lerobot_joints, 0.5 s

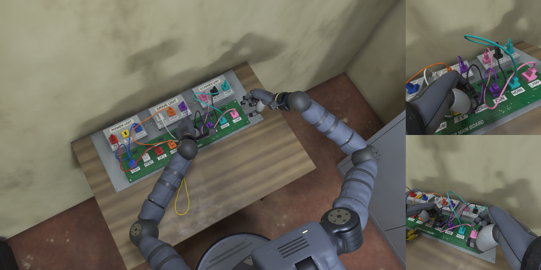R joints 45 55 -35 102 73 -61 42, 588 -234 156, 0 56 -83, 100 0 0, 14, tips 15 27 124, 15 67 125, 7 44 74, -10 40 66, -21 39 60. L joints 60 15 -68 80 36 -60 69, 638 -54 42, 0 -39 -92, -100 2 -1, 2, tips 17 -35 124, 16 -60 125, 7 -45 63, -10 -43 56, -22 -41 51. Torso joints 662. Base. Camera 152 223 1489, 30 -19 -94, -47 -88 3
{"right_j1.pos": 44.8, "right_j2.pos": 55.4, "right_j3.pos": -34.5, "right_j4.pos": 102.1, "right_j5.pos": 73.1, "right_j6.pos": -60.9, "right_j7.pos": 42.3, "right_grip.pos": 15, "right_thumb_x.pos": 15.2, "right_thumb_y.pos": 26.6, "right_thumb_z.pos": 124.2, "right_index_x.pos": 15.2, "right_index_y.pos": 67.3, "right_index_z.pos": 125.3, "right_middle_x.pos": 6.6, "right_middle_y.pos": 43.7, "right_middle_z.pos": 74.1, "right_ring_x.pos": -9.8, "right_ring_y.pos": 40.0, "right_ring_z.pos": 66.3, "right_little_x.pos": -21.1, "right_little_y.pos": 39.0, "right_little_z.pos": 59.7, "left_j1.pos": 59.9, "left_j2.pos": 14.8, "left_j3.pos": -67.9, "left_j4.pos": 80.2, "left_j5.pos": 36.0, "left_j6.pos": -59.5, "left_j7.pos": 69.1, "left_grip.pos": 2, "left_thumb_x.pos": 17.1, "left_thumb_y.pos": -35.2, "left_thumb_z.pos": 124.1, "left_index_x.pos": 15.5, "left_index_y.pos": -60.5, "left_index_z.pos": 125.2, "left_middle_x.pos": 6.8, "left_middle_y.pos": -44.7, "left_middle_z.pos": 62.7, "left_ring_x.pos": -10.3, "left_ring_y.pos": -42.9, "left_ring_z.pos": 56.0, "left_little_x.pos": -22.0, "left_little_y.pos": -41.5, "left_little_z.pos": 51.4, "t1.pos": 661.5, "forward.pos": 0.0, "left.pos": 0.0, "turn_left.pos": 0.0}

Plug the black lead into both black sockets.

{"right_j1.pos": 44.8, "right_j2.pos": 55.4, "right_j3.pos": -34.5, "right_j4.pos": 102.1, "right_j5.pos": 73.1, "right_j6.pos": -60.9, "right_j7.pos": 42.4, "right_grip.pos": 15, "right_thumb_x.pos": 15.0, "right_thumb_y.pos": 25.8, "right_thumb_z.pos": 124.1, "right_index_x.pos": 14.9, "right_index_y.pos": 67.1, "right_index_z.pos": 125.3, "right_middle_x.pos": 6.5, "right_middle_y.pos": 43.8, "right_middle_z.pos": 74.3, "right_ring_x.pos": -9.8, "right_ring_y.pos": 40.1, "right_ring_z.pos": 65.7, "right_little_x.pos": -20.8, "right_little_y.pos": 38.9, "right_little_z.pos": 59.8, "left_j1.pos": 59.7, "left_j2.pos": 14.8, "left_j3.pos": -68.1, "left_j4.pos": 80.1, "left_j5.pos": 35.9, "left_j6.pos": -59.5, "left_j7.pos": 69.1, "left_grip.pos": 13, "left_thumb_x.pos": 14.1, "left_thumb_y.pos": -26.9, "left_thumb_z.pos": 123.9, "left_index_x.pos": 14.9, "left_index_y.pos": -65.9, "left_index_z.pos": 125.3, "left_middle_x.pos": 6.1, "left_middle_y.pos": -43.2, "left_middle_z.pos": 71.9, "left_ring_x.pos": -10.2, "left_ring_y.pos": -39.9, "left_ring_z.pos": 64.9, "left_little_x.pos": -21.0, "left_little_y.pos": -39.5, "left_little_z.pos": 58.4, "t1.pos": 661.6, "forward.pos": 0.0, "left.pos": 0.0, "turn_left.pos": 0.0}
